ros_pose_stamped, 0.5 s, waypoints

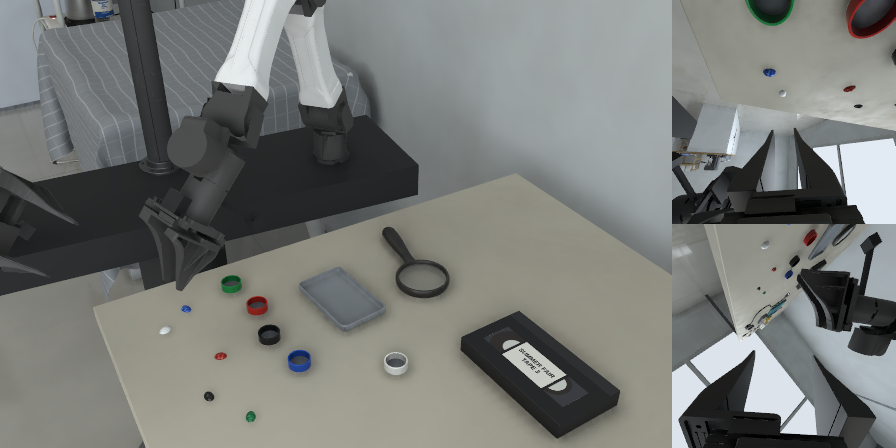R 333 -199 165, 76 63 -18, -37 64 67, 75. L 357 -53 83, 26 -67 -69, 88 47 -12, 26. Camera 1247 -135 727, -79 29 -55, 37 93 -4
right_pose: {position: {x: 0.3333, y: -0.1985, z: 0.1653}, orientation: {x: 0.024, y: 0.768, z: 0.422, w: 0.480}}
right_gripper: {position: 0.0750}
left_pose: {position: {x: 0.3570, y: -0.0535, z: 0.0827}, orientation: {x: 0.454, y: 0.800, z: -0.247, w: 0.305}}
left_gripper: {position: 0.0260}

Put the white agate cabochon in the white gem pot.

right_pose: {position: {x: 0.3332, y: -0.1985, z: 0.1654}, orientation: {x: 0.023, y: 0.768, z: 0.422, w: 0.480}}
left_pose: {position: {x: 0.3519, y: -0.0676, z: 0.0801}, orientation: {x: 0.494, y: 0.775, z: -0.242, w: 0.310}}
